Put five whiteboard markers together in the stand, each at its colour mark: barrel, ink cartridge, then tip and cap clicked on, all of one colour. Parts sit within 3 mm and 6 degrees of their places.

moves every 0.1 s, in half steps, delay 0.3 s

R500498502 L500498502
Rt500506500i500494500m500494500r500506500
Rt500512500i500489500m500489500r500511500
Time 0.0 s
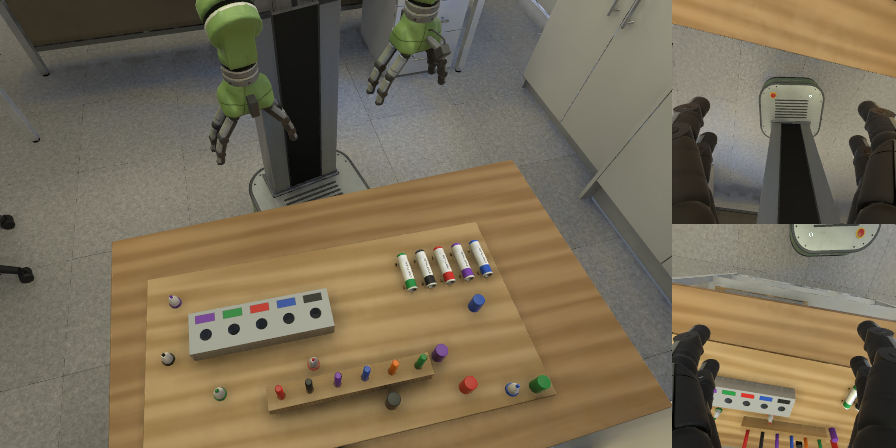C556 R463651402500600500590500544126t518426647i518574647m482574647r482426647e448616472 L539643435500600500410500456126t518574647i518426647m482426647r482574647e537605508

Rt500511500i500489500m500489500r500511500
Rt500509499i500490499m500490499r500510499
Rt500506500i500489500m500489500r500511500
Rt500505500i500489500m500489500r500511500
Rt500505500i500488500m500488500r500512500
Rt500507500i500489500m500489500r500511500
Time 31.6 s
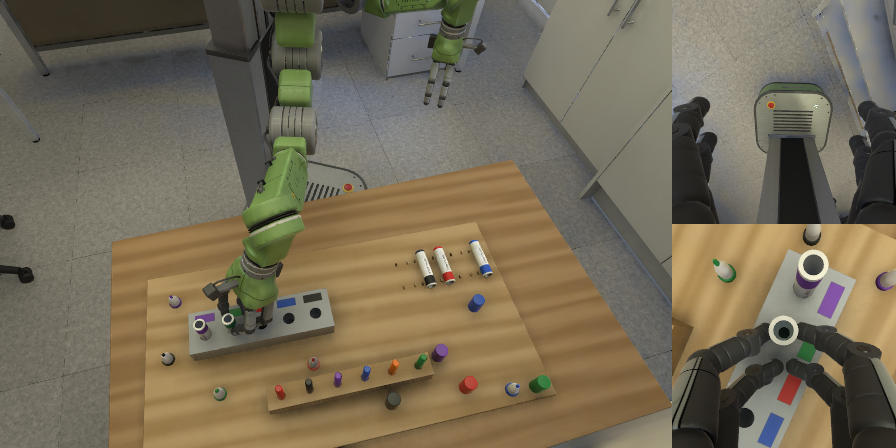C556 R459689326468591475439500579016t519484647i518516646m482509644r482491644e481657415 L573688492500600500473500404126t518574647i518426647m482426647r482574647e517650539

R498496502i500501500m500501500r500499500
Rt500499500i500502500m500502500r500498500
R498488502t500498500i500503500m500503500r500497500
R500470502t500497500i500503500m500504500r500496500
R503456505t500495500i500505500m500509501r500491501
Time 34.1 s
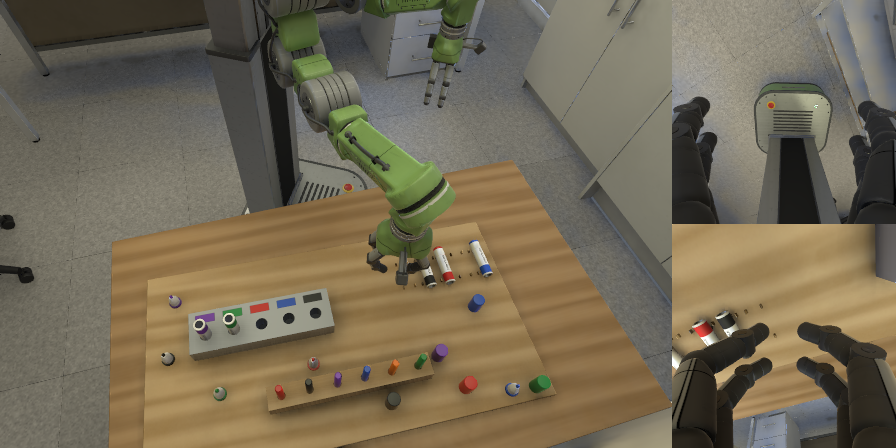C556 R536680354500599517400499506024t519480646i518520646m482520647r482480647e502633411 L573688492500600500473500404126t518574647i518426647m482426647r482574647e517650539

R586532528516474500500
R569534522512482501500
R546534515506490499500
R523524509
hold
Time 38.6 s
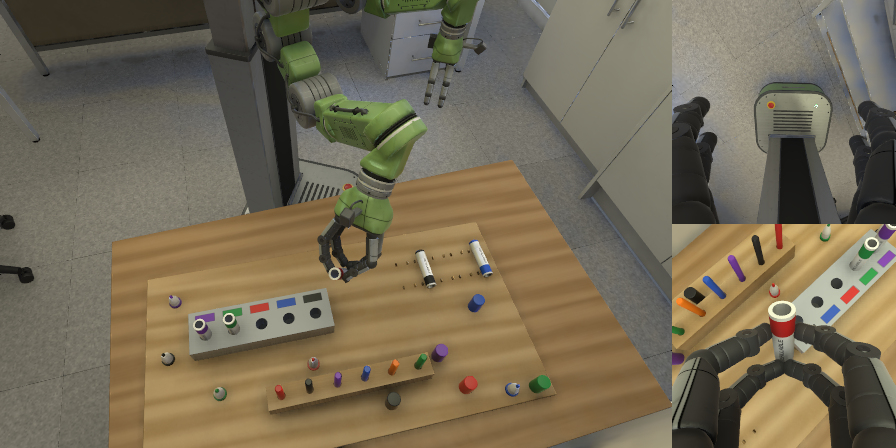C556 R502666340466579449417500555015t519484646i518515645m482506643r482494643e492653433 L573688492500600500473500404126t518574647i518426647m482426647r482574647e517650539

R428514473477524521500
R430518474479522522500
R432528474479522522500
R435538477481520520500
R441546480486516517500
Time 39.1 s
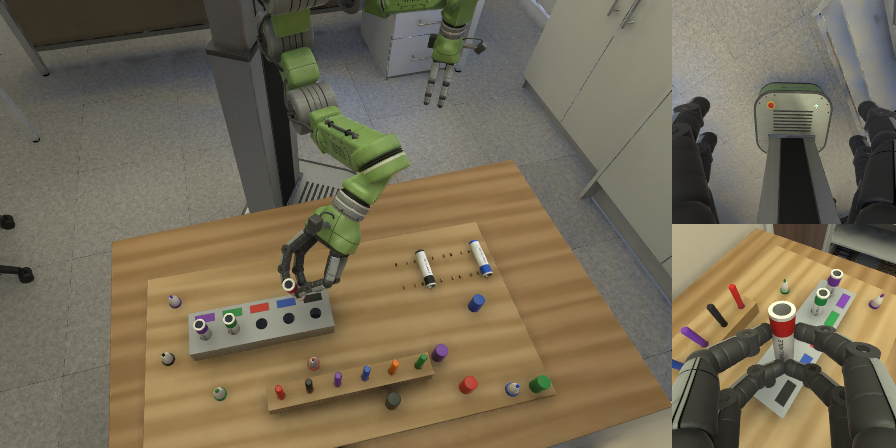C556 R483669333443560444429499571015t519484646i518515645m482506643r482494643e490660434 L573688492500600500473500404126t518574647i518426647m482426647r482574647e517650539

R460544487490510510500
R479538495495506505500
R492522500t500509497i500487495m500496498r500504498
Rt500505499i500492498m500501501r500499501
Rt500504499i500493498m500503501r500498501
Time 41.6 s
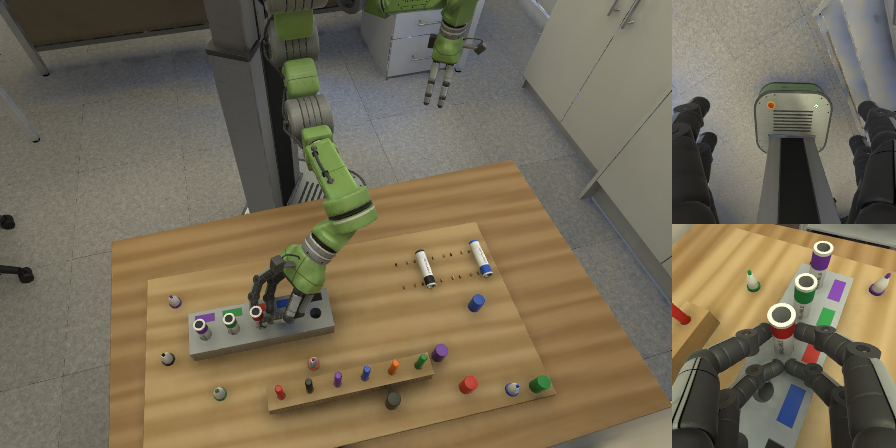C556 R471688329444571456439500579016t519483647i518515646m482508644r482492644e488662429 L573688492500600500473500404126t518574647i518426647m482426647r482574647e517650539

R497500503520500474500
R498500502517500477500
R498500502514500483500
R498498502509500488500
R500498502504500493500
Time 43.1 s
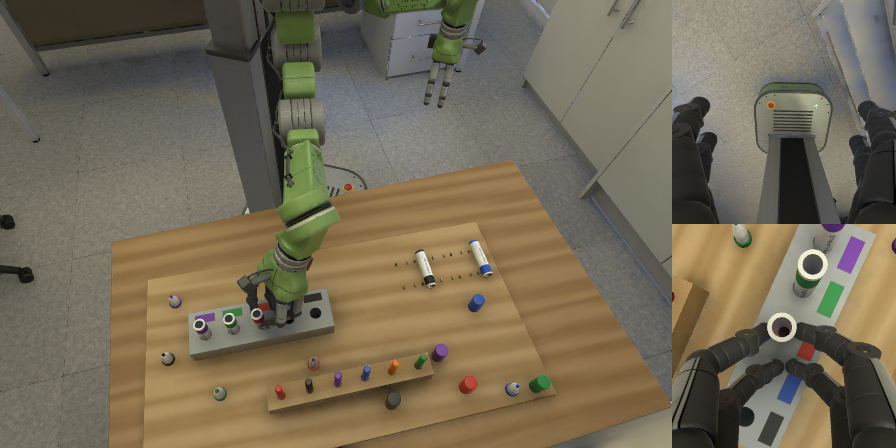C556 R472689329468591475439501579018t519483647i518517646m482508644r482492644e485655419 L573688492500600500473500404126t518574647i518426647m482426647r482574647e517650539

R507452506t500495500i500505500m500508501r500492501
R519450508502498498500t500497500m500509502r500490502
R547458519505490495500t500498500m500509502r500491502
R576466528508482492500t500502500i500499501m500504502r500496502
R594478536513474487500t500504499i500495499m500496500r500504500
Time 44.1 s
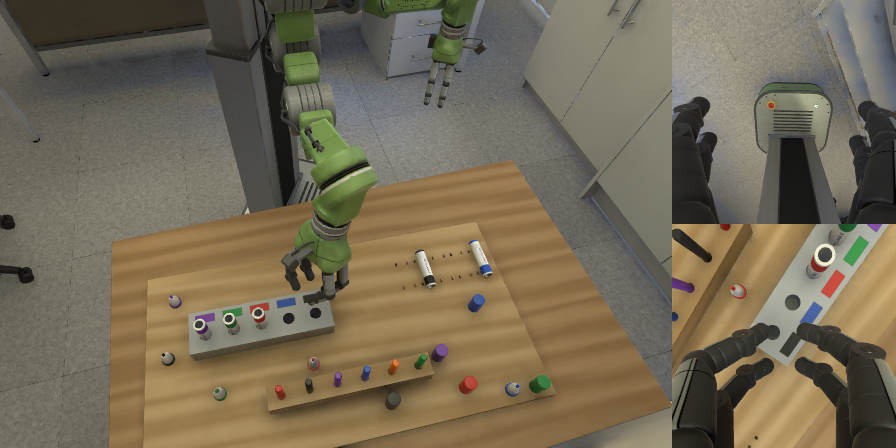C556 R497675338483596480422500563023t519480647i518520646m482519646r482481647e490645419 L573688492500600500473500404126t518574647i518426647m482426647r482574647e517650539

R604504538521468488500
R604506538521468488500
R603506536521468488500
R601508533523466491500
R601510533522466493500
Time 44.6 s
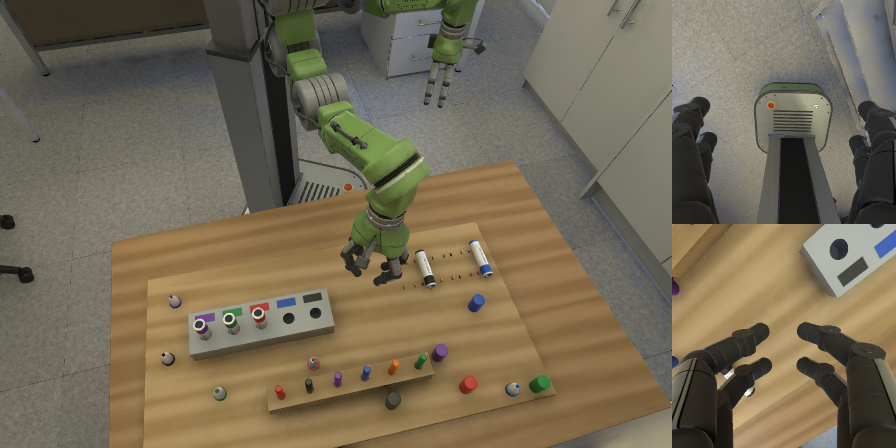C556 R525676348497600495407499538023t519480647i518520646m482520646r482480647e497639418 L573688492500600500473500404126t518574647i518426647m482426647r482574647e517650539

R603512534522468495500e549464472 Le500502500
R603516534522468495500e554464469 Le500504500
R604518532522468495500
R602522531523468497500
R600524529521468499500
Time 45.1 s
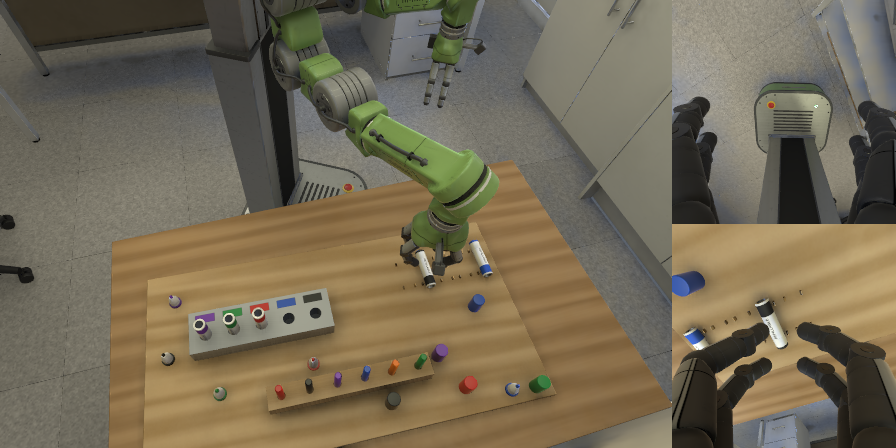C556 R552679357500599515400499509023t519480647i518520646m482520646r482480647e509631410 L573688492500600500473500404126t518574647i518426647m482426647r482574647e517650539

R596530528518472500500
R586534526515478499500
R563534521508486500500
R536530512
R515518506
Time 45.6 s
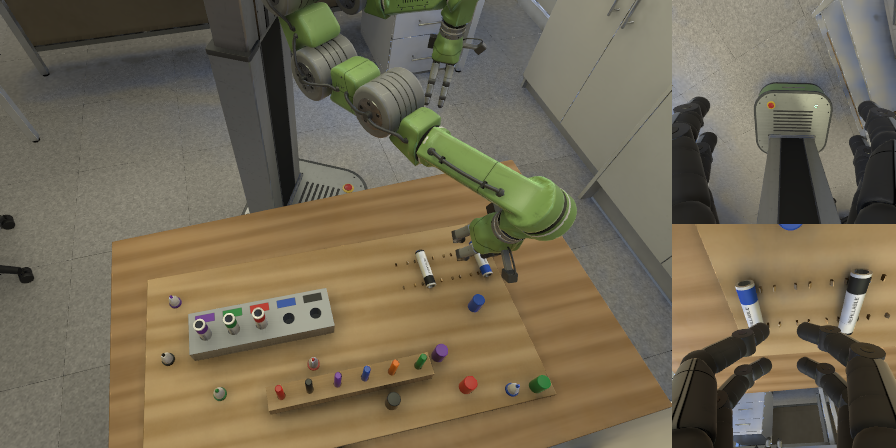C556 R577687364493594533402499482023t519480647i518520646m482520646r482480647e529626401 L573688492500600500473500404126t518574647i518426647m482426647r482574647e517651539

hold
hold
hold
R498510502500500498500
R498522502
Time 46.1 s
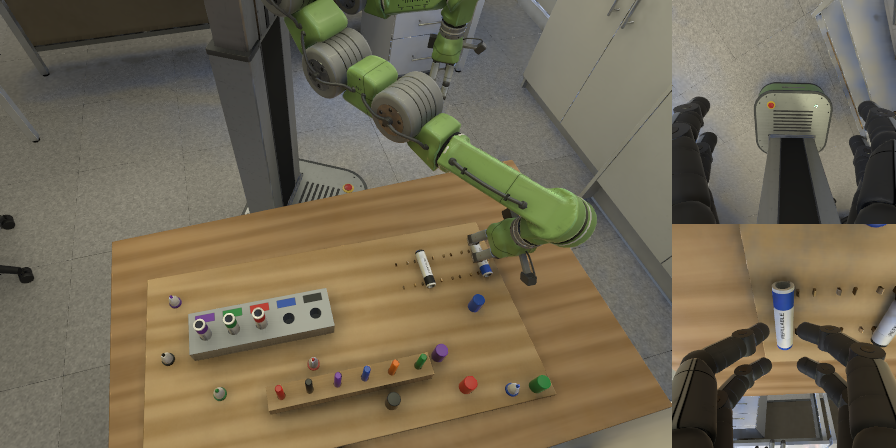C556 R582691366493594533402500480023t519480647i518520646m482520646r482480647e532627400 L572688492500600500473500404126t518574647i518426647m482426647r482574647e517651539

R496532501e500526500
R498532502 Le500494500
R497528503
R500520502t500503500i500498500m500498500r500503500
Rt500505500i500495500m500496500r500505500
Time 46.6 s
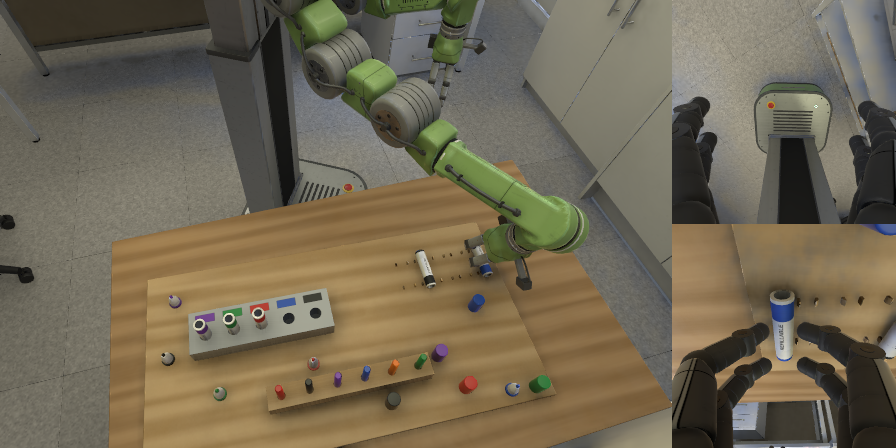C556 R582697366493594534402500480023t519480647i518520646m482520646r482480647e532631400 L573688492500600500473500404126t518574647i518426647m482426647r482574647e517650539

R498500502t500505500m500496500r500505500
R497498503t500504500i500495500m500496500r500505500
Rt500502499i500498499m500499500r500502499
Rt500506498i500492497m500494498r500507497
R499496504t500510496i500485494m500488495r500512495
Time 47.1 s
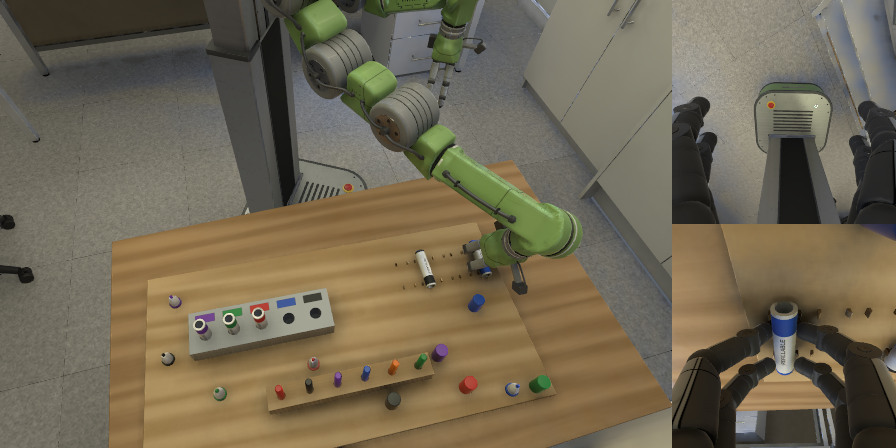C556 R582700366494594534402500480017t519484647i518518647m482516646r482485647e532633400 L573688492500600500473500404126t518574647i518426647m482426647r482574647e516650539

R497482503t500512495i500482493m500486494r500514494
R496462501498500500500r500511495
R488440499492504498500m500491496r500508496
R478426497484510496500t500507497i500489496m500499500r500501500
R462428495478518497500t500506498i500490497m500501501r500499501
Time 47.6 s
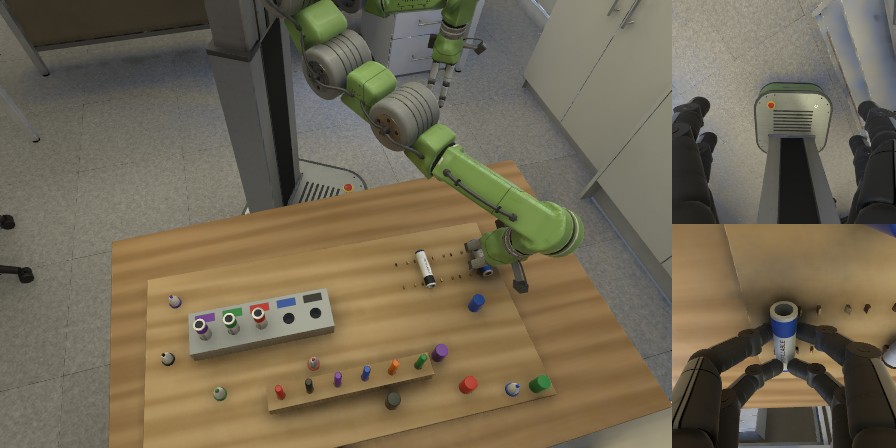C556 R582697366494594533402500480015t519485646i518517646m482507643r482495643e532631400 L573688492500600500473500404126t518574647i518426647m482426647r482574647e516650539

R452434493472522498500t500507497i500489496m500499500r500501500
R445444491470522497500t500509496i500487495m500497498r500503498
R441452489469522499500t500510495i500485494m500495497r500505497e451504544 Le502502498
R436458485471524502500t500511495i500484493m500494497r500506497
R432462482470524504500
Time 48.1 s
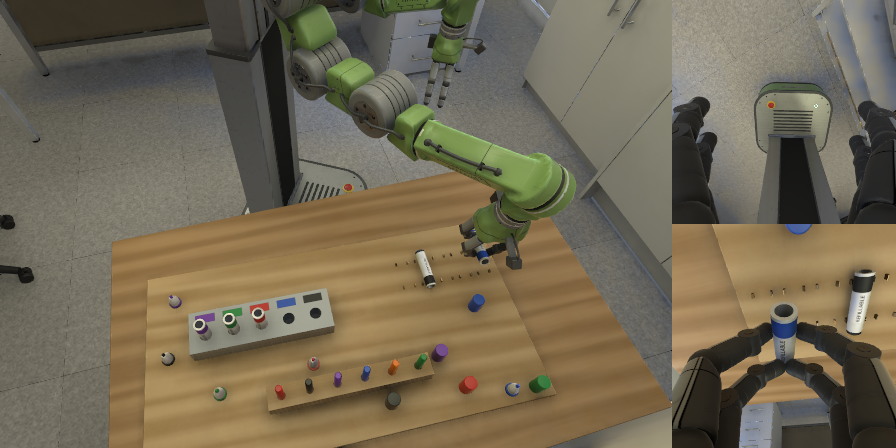C556 R573680363501599513400502495015t519485646i518517646m482508643r482494643e520633410 L572688492500600500473500404126t518574647i518426647m482426647r482574647e516650539

R430470482470524505500i500484494
R430474482468524505500
R428478482468524507500
R427480479470524507500e470530532
R427484477469524509500e474534525 Le502500498
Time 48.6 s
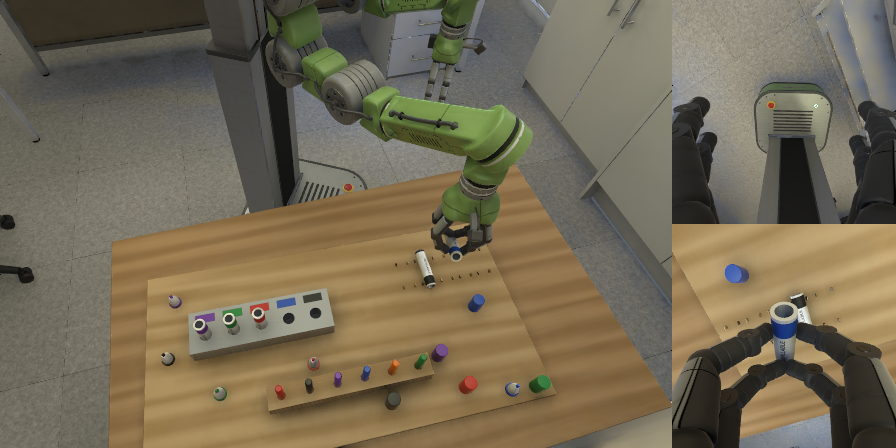C556 R556671358499599486401502515015t519485646i518516646m482507643r482495643e509636421 L573688492500600500473500404126t518574647i518426647m482426647r482574647e517650539

R427488477471524510500
R425488477471524512500
R425490477470524514500
R425496477470524514500
R425498477472524516500
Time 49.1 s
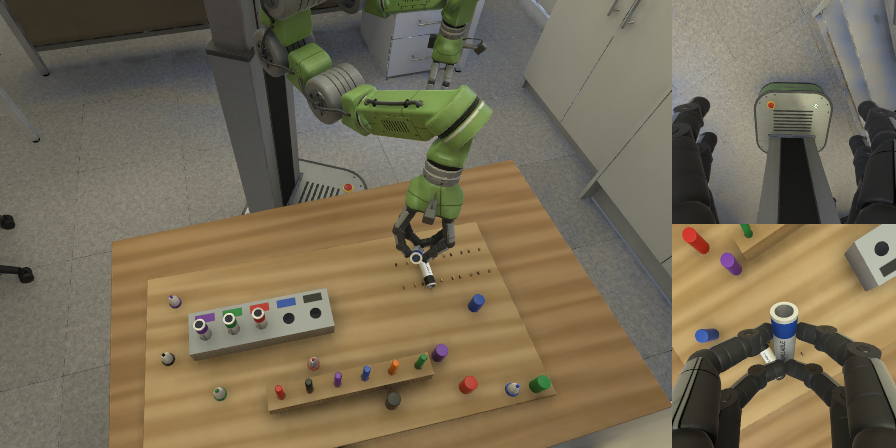C556 R537667351487592462407502536015t519485646i518516646m482507643r482495643e501644428 L573688492500600500473500404126t518574647i518426647m482426647r482574647e517650539

R424500474474524517500
R424502472473524518500
R426506473473524518500
R424508474473524518500
R424510474475524521500
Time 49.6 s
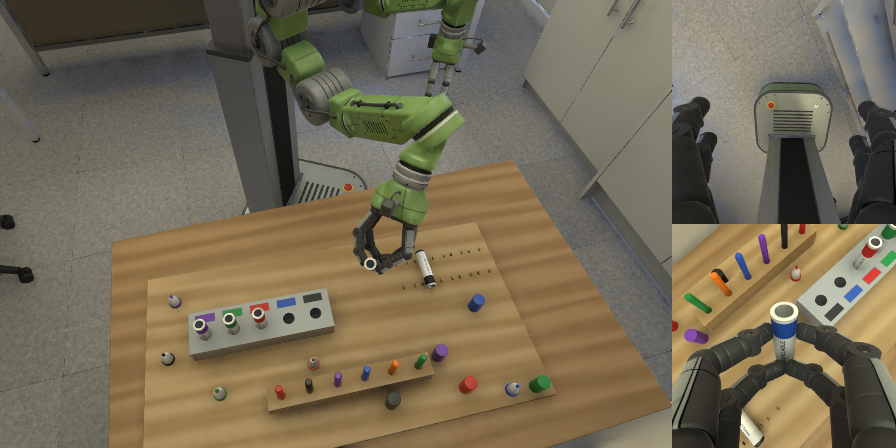C556 R517666344466577446416501554015t519485646i518516646m482507643r482495643e496651433 L573688492500600500473500404126t518574647i518426647m482426647r482574647e517650539

R424514474475524521500
R426520473477524521500
R426526473479522522500
R428536473481520520500
R435544477484516517500
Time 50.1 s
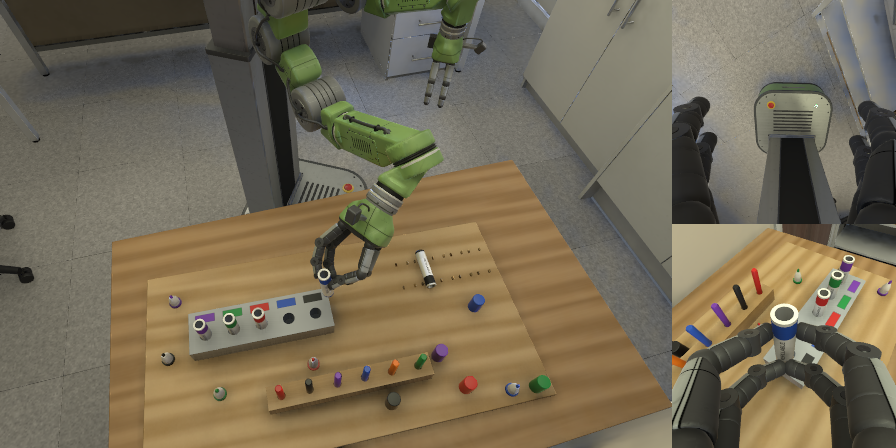C556 R497670336442556441429501571015t519485646i518516646m482507643r482495643e493658434 L573688492500600500473500404126t518574647i518426647m482426647r482574647e517650539

R456546488491510512500
R477540495
R492524500498502502500t500509497i500486495m500497499r500503499
Rt500505498i500491497m500502501r500498501
Rt500504499i500493498m500503502r500497502
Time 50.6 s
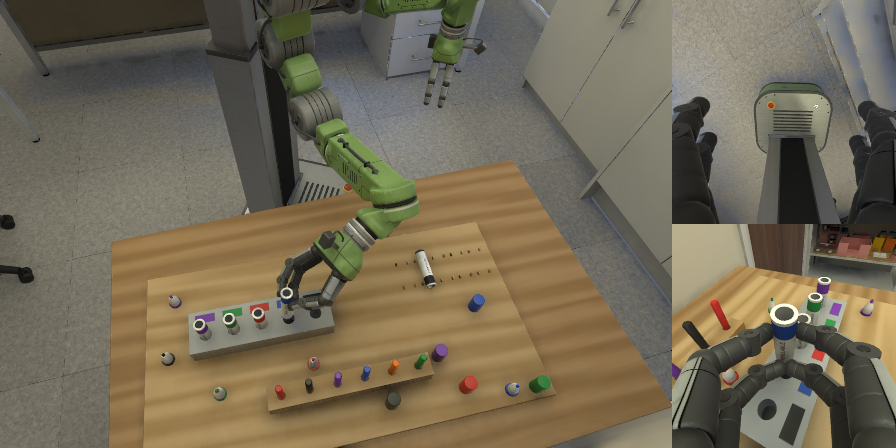C556 R483680331429542444438500579015t519485646i518516646m482507643r482495643e491663434 L573688492500600500473500404126t518574647i518426647m482426647r482574647e517650539

hold
hold
R498496502503500497500m500501500
R500496502508498494500
R500496502508500492500
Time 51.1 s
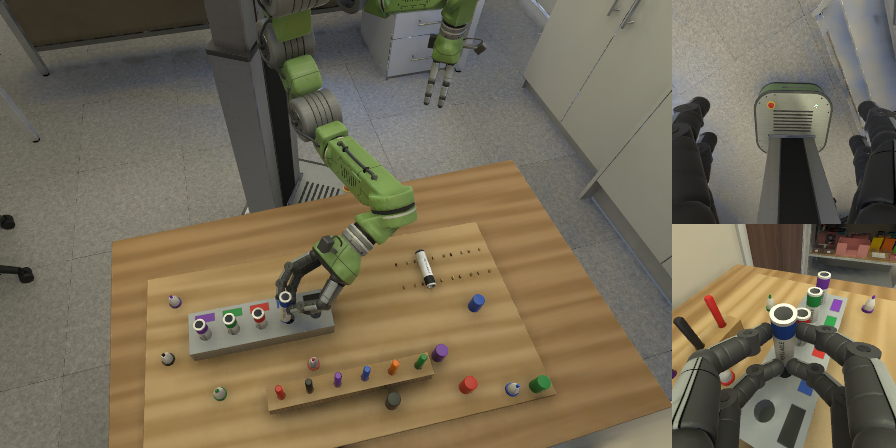C556 R483681331428541444439501579016t519484647i518517646m482510645r482492644e491663434 L573688492500600500473500404126t518574647i518426647m482426647r482574647e517650539

R500498502508500492500
R500502500508500494500
R500506500507500495500
R498510502
R497512503500500498500
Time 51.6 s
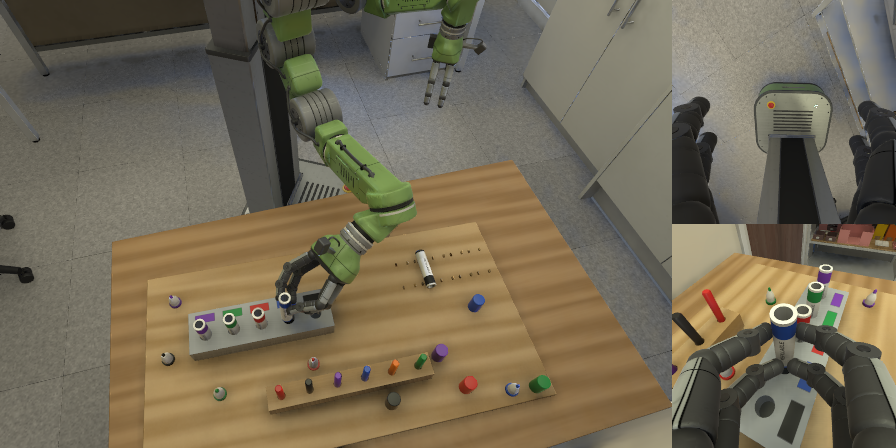C556 R483681331431549447438500579016t519484647i518517646m482510644r482492645e492662432 L573688492500600500473500404126t518574647i518426647m482426647r482574647e517650539

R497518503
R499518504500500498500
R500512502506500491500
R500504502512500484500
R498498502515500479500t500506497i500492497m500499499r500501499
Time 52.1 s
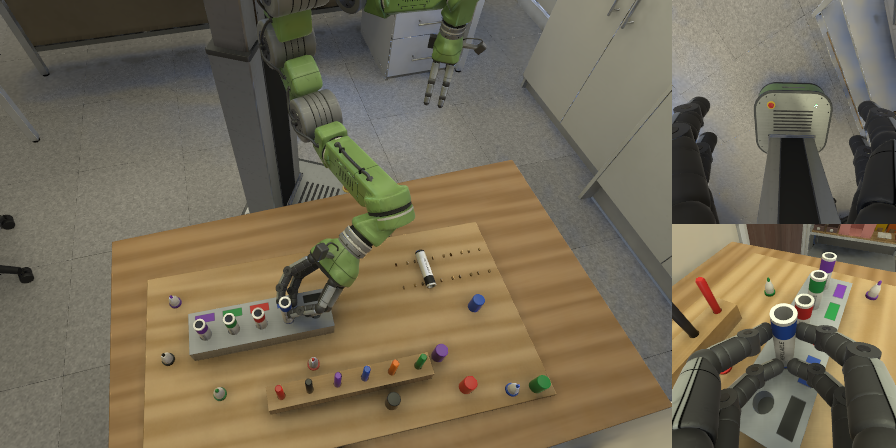C556 R483685331432551448439499579016t519484647i518517646m482510644r482492645e492662432 L573688492500600500473500404126t518574647i518426647m482426647r482574647e517650539

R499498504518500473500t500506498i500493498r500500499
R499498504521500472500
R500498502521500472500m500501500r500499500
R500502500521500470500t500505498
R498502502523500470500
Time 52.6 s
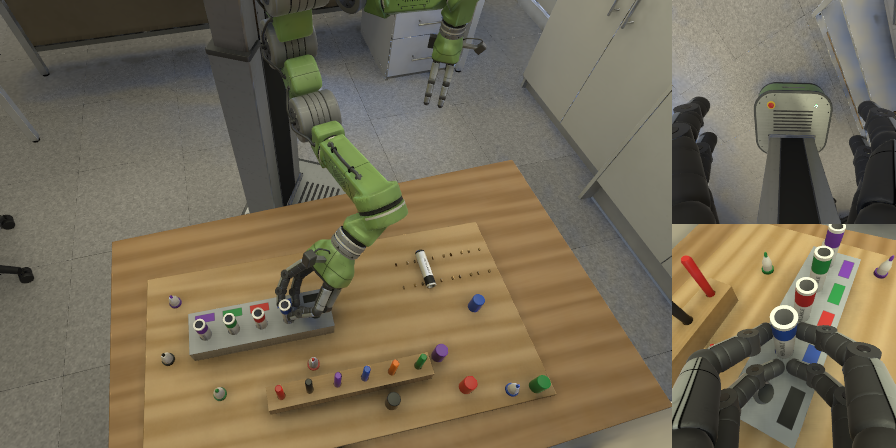C556 R484687331443570456438500579016t519485646i518517647m482509643r482492644e491659429 L573688492500600500473500404126t518574647i518426647m482426647r482574647e517650539

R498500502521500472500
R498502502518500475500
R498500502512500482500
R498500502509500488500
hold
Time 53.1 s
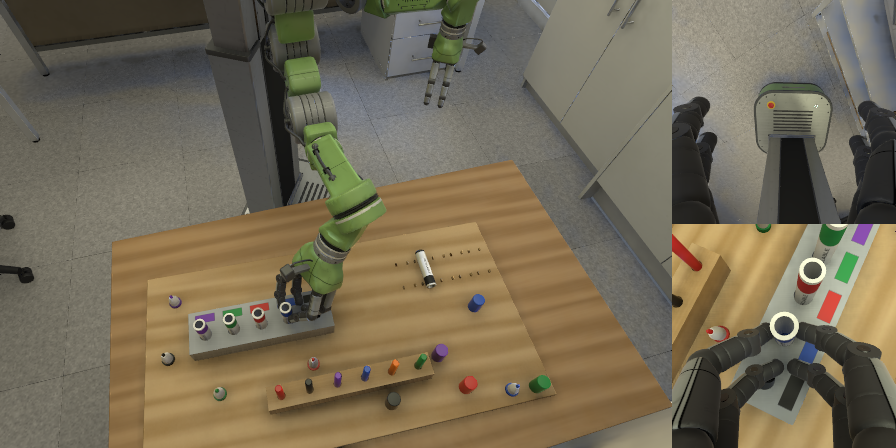C556 R484688331463588471438500579016t519485646i518517647m482510644r482492644e489654422 L573688492500600500473500404126t518574647i518426647m482426647r482574647e517650539

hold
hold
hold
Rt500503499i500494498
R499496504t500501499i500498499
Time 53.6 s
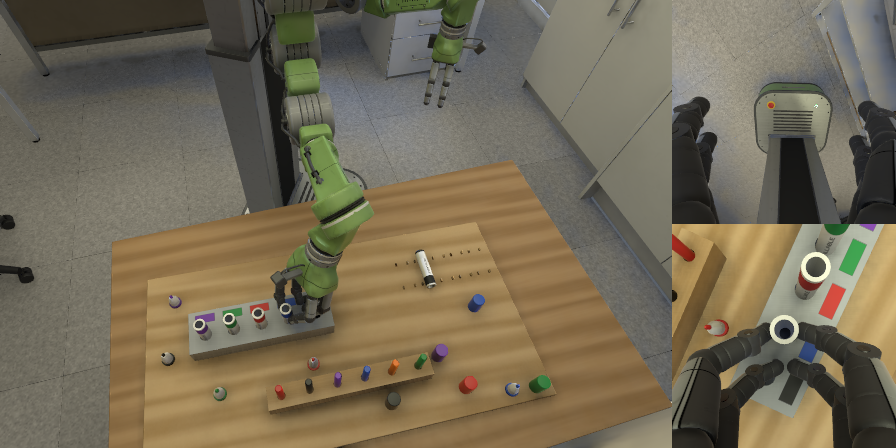C556 R484688331468591475438500579016t519485646i518517647m482510644r482492644e489653420 L573688492500600500473500404126t518574647i518426647m482426647r482574647e517650539

Rt500499500i500501500
R498494502t500499500m500502500r500498500
R498480502t500498500i500502500m500503500r500497500
R500462502500500498500t500498500i500503500m500503500r500497500
R503442505500498498500t500495500i500505500m500506501r500492501e503482486 Le500498500
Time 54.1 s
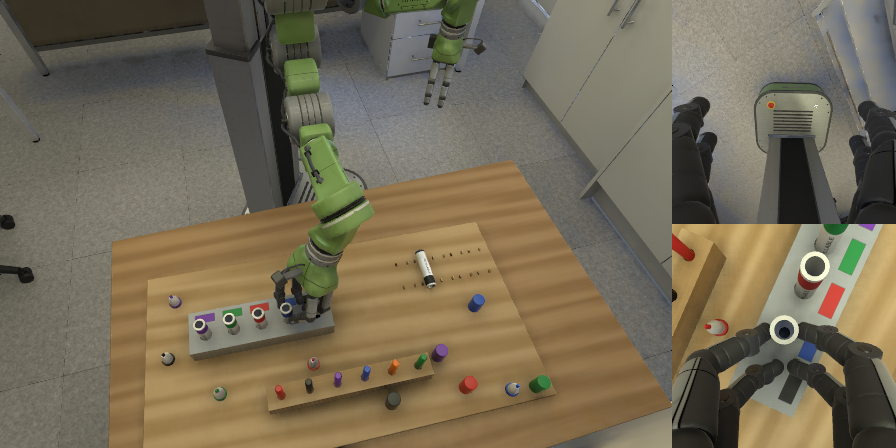C556 R484688331468591475438500579019t519483646i518518647m482511644r482491644e489653420 L573688492500600500473500404126t518574647i518426647m482426647r482574647e517650539

R510432509503494497500i500503500m500508502r500490502
R525436516508486494500i500502500m500507502r500491502
R540450522511478488500t499500500i500499500m500504502r500496502
R551466526513472487500t500504499i500494498m500496500r500504500
R561478530516470485500t500502500i500497500m500500501r500500501
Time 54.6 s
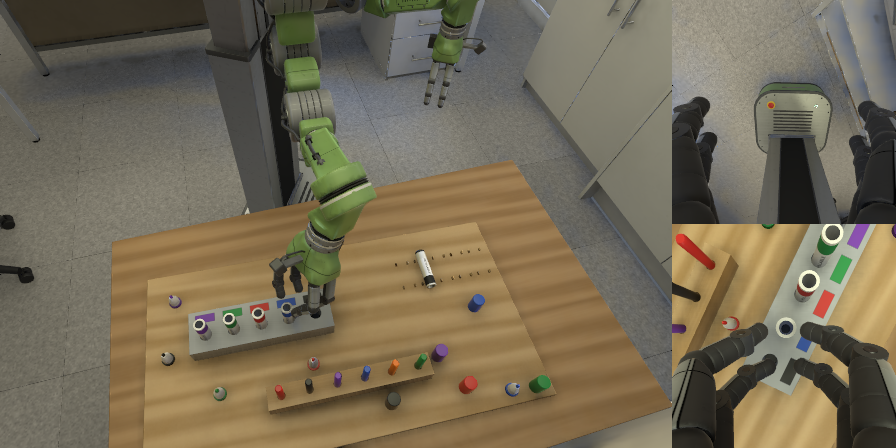C556 R487675333472593475434500576028t519478646i518523647m482519645r482481645e489647418 L573688492500600500473500404126t518574647i518426647m482426647r482574647e517650539

R565488531518470486500t500503499i500496499m500497499r500503499
R565494531518470486500t500499501i500501501m500502501r500498501
R563500531517468488500
R563504529519468488500
R563508529521470490500m500501500r500499500e515488487 Le500498500
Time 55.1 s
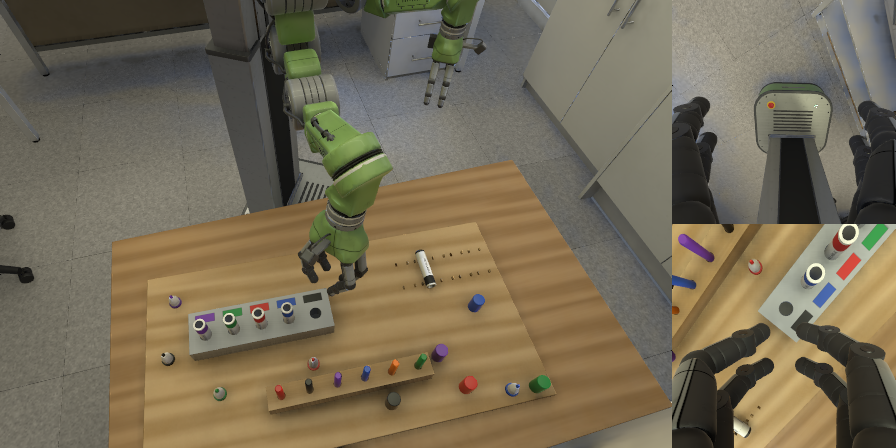C556 R503670340489598483417500556021t519481646i518519646m482518646r482482646e491640418 L573688492500600500473500404126t518574647i518426647m482426647r482574647e517650539

R563510529521470490500
R564514527520468492500
R564514527520468492500
R562516526520470492500
R562520526520470494500
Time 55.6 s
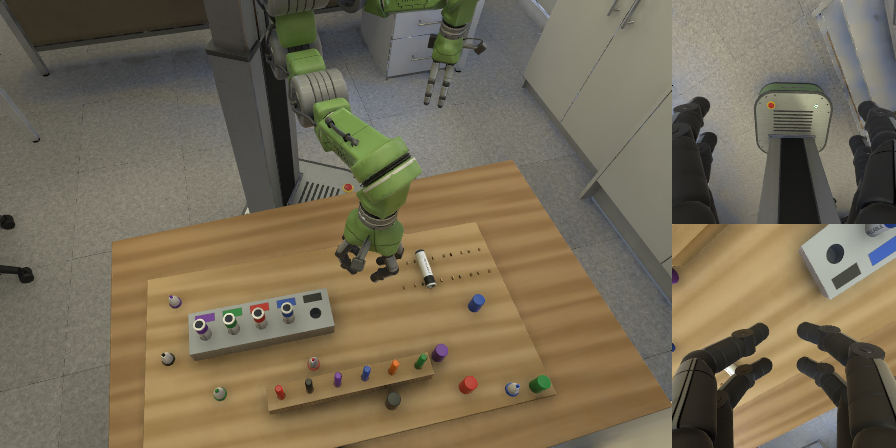C556 R521673347499600500405499530024t519480647i518520647m482520647r482480647e495636416 L573688492500600500473500404126t518574647i518426647m482426647r482574647e517650539

R560522524521470497500
R560526524521468497500
R559528522521470499500
R558532524521470499500
R555534521518472500500
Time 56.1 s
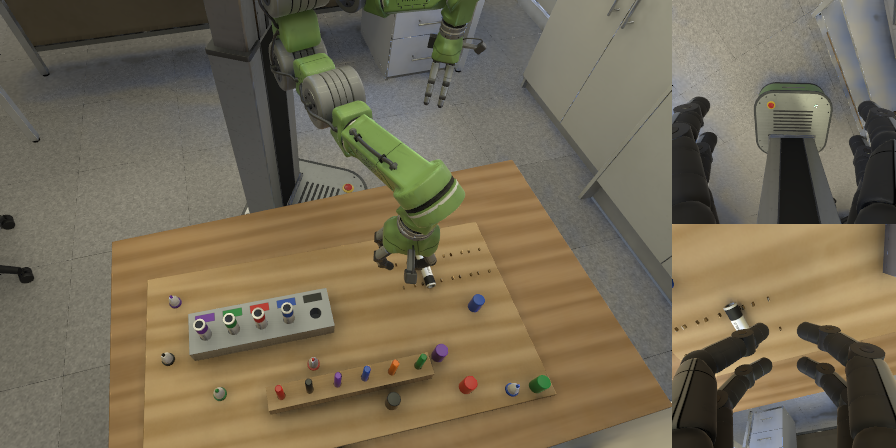C556 R537679354500598519400500503024t519480647i518520647m482520647r482480647e503631410 L573688492500600500473500404126t518574647i518426647m482426647r482574647e517650539

R549538519514476501500
R534536514508486500500
R520532511504494499500
R507518506
hold
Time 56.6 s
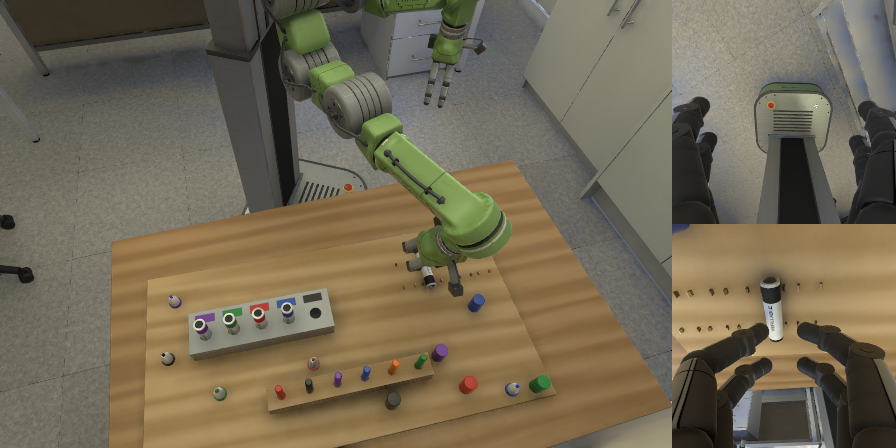C556 R550688359493594533402500480024t519480647i518520647m482520647r482480647e513631403 L573688492500600500473500404126t518574647i518426647m482426647r482574647e516650539

hold
hold
R500510502
R499522504
R499532504498500500500
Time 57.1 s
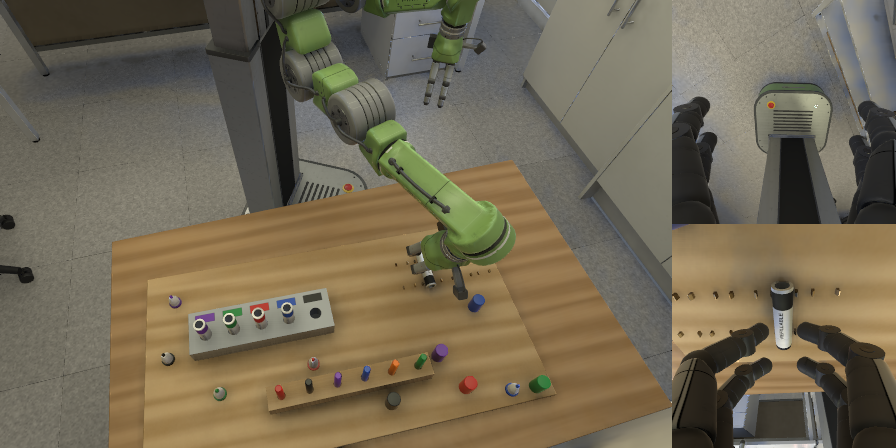C556 R551691359493594534402500480024t519480647i518520647m482520647r482480647e513633403 L573688492500600500473500404126t518574647i518426647m482426647r482574647e516650539

R500532502
R499530504
R498522502t500504500i500497500m500497500r500503500
Rt500506500i500495500m500495500r500505500
Rt500506500i500494500m500495500r500505500
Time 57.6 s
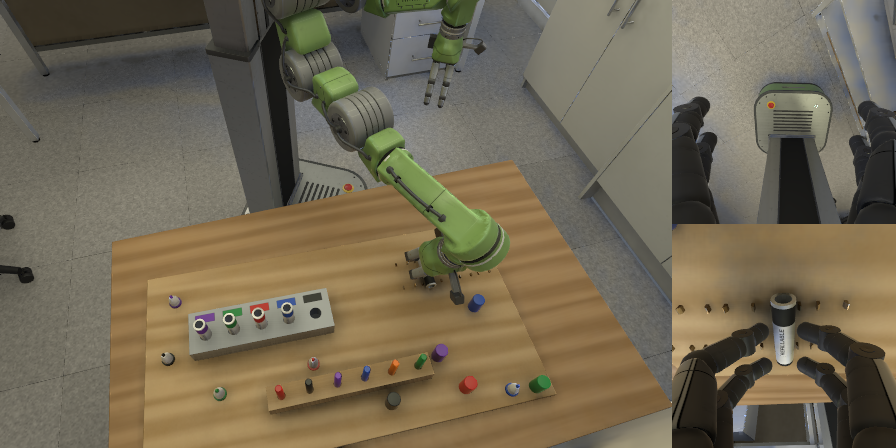C556 R551698359493594533402500480024t519480647i518520647m482520647r482480647e513638403 L573688492500600500473500404126t518574647i518426647m482426647r482574647e516650539

R500498502t500502500i500497500m500498500r500502500
Rt500505498i500492497m500495498r500505498
Rt500509496i500486494m500489495r500511495
R499494504t500510496i500485494m500488495r500512495
R497480503t500506498i500491497m500497499r500503499
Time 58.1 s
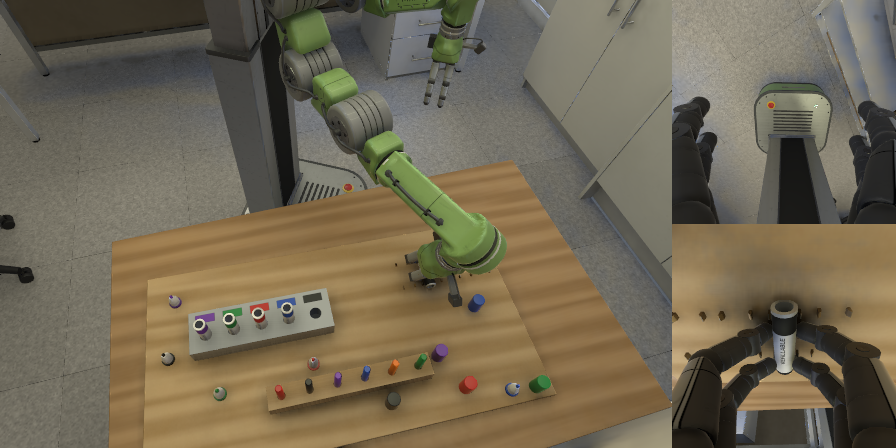C556 R551700359493594533402500480017t518484647i518517647m482515646r482485646e513639403 L573688492500600500473500404126t518574647i518426647m482426647r482574647e517650539

R497464503498502500500t500507497i500490496m500496499r500504499
R497444503490508498500i500489496m500496499r500504499
R495434503482514498500t500505498i500493498m500501501r500498501e483478531
R491432504476520499500i500492497m500501500r500498500e478482540
R487434503472522498500t500507497i500491496m500500499r500500499
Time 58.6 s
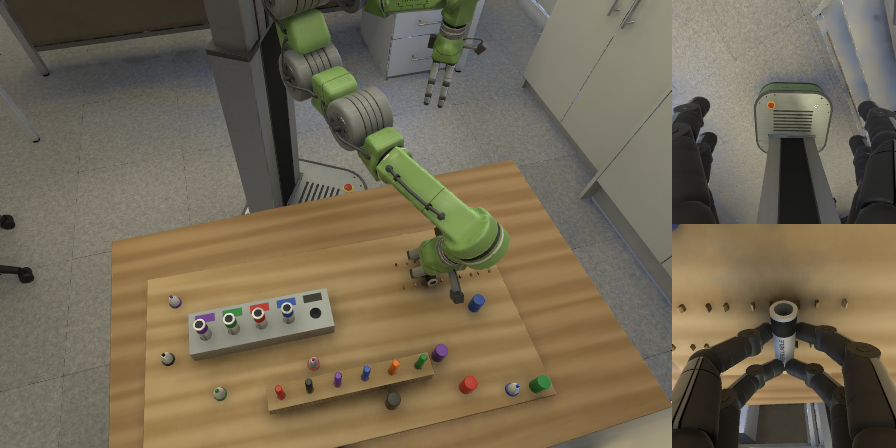C556 R551693359495595531402500482015t519485647i518516646m482508644r482493643e512636405 L573688492500600500473500404126t518574647i518426647m482426647r482574647e516650539

R484438500469524499500t500508497i500489496m500497499r500503499
R480440497469524499500t500509496i500487495m500496498r500504498
R477444495471524502500t500510496i500486495m500495498r500505498
R471448493470524504500t500511495i500484494m500494497r500506497
R465452490470524505500
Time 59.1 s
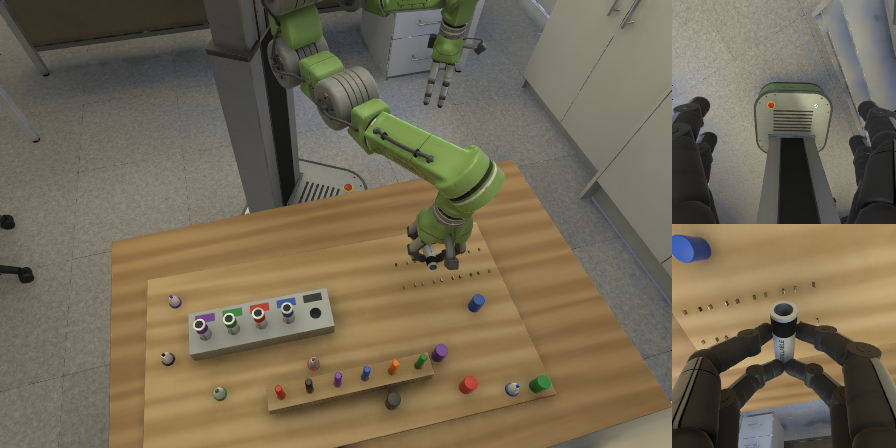C556 R548677358500600506400500502015t519485647i518516646m482507643r482493643e506635416 L573688492500600500473500404126t518574647i518426647m482426647r482574647e516649539

R462456487470524505500e488516524
R458462486470524507500
R455468483471524510500
R451474481471524510500
R447482480471524512500
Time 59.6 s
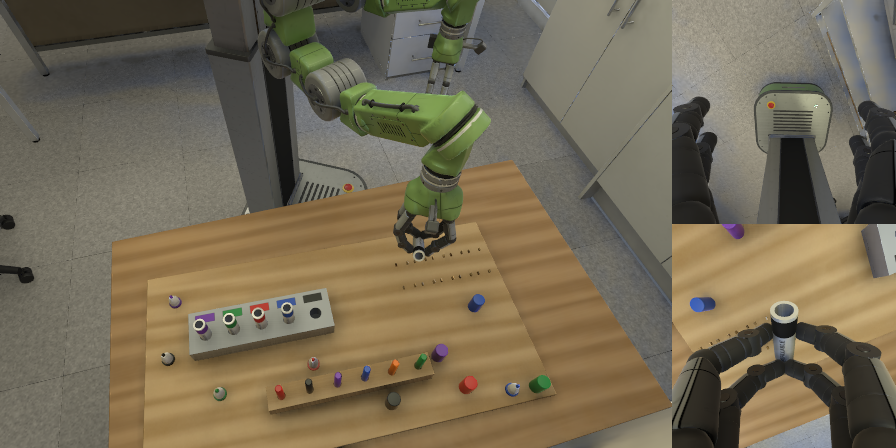C556 R539665354495598479403500524015t519485646i518516646m482506643r482494642e502638424 L573688492500600500473500404126t518574647i518426647m482426647r482574647e517650539

R443488479472524514500
R444492477472524514500
R444500475472524514500
R442504474472524516500
R442510474473524518500
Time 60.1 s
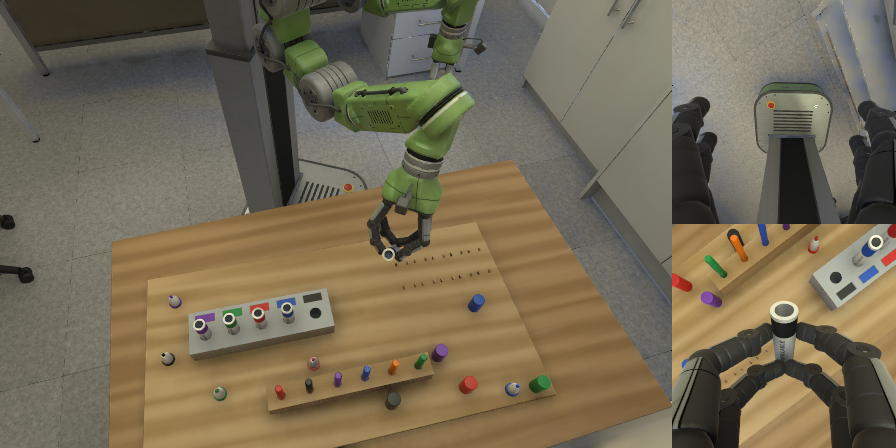C556 R525661348479588458410499544015t519485646i518516646m482506643r482494642e499643428 L573688492500600500473500404126t518574647i518426647m482426647r482574647e517650539

R442516474475524519500t500509497i500486495m500496499r500504499
R444522475475524519500t500511496i500484494m500495498r500505498
R444528475475524521500t500509497i500486495m500497499r500503499
R448536476476524523500t500510496i500485494m500495498r500504498
R452540477479524522500t500509496i500487495m500497499r500503499
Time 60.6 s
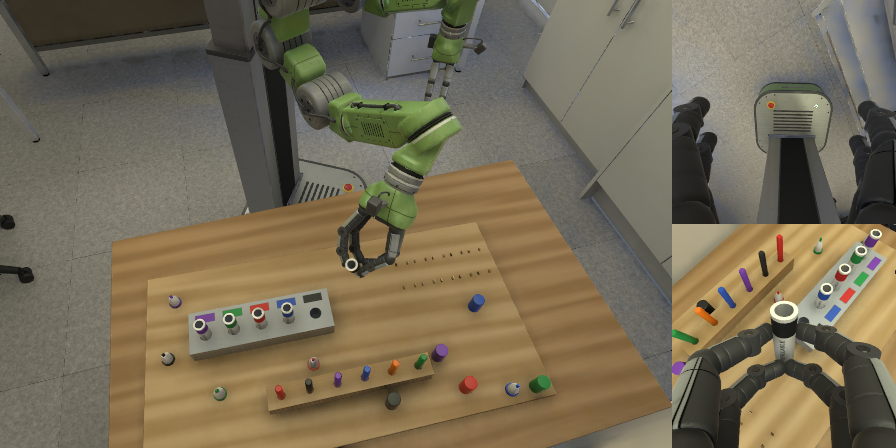C556 R510664340456572446422499563015t519485646i518516646m482506643r482494643e497652430 L573688492500600500473500404126t518574647i518426647m482426647r482574647e517650539

R457548480481522520500t500510496i500485494m500495498r500504498
R463554483483518519500t500511496i500484494r500505498
R476552490489512514500m500494497
R486542497492506506500t500507497i500489496m500499500r500501500
R494524501t500504498i500494498m500504501r500496501
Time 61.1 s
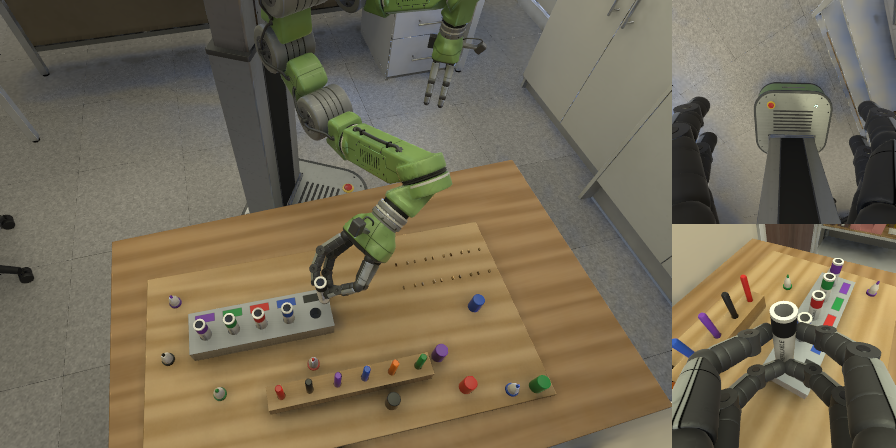C556 R497675334433552446437498577015t519485646i518516646m482506643r482494643e497659430 L573688492500600500473500404126t518574647i518426647m482426647r482574647e517650539

hold
Rt500505498
Rm500501500
hold
R499500504497500503500
